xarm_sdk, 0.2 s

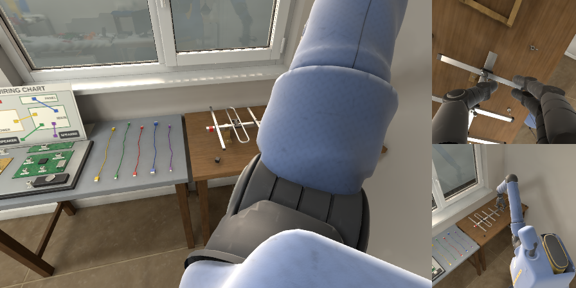R 116 -1017 123, -7 4 -100, -84 54 8, 28, tips 0 -24 176, 15 27 178, -15 26 178. Base. Head -63 40. Camera 90 -85 653, 35 -68 -64, -89 -45 0
arm.set_servo_cartesian([116.4, -1017.0, 123.1, 175.5, 0.0, -122.9])
arm.set_gripper_position(155)
arm.move_thumb(0.0, -23.9, 175.6)
arm.move_index(15.2, 26.5, 178.0)
arm.move_middle(-15.2, 26.2, 178.3)
base.move(0.0, 0.0, 0.0)
head.move(-63.0, 39.8)

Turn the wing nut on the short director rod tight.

arm.set_servo_cartesian([132.9, -1026.7, 121.5, 175.4, 0.0, -124.4])
arm.set_gripper_position(176)
arm.move_thumb(0.0, -27.9, 176.6)
arm.move_index(15.2, 26.7, 177.9)
arm.move_middle(-15.2, 26.6, 178.4)
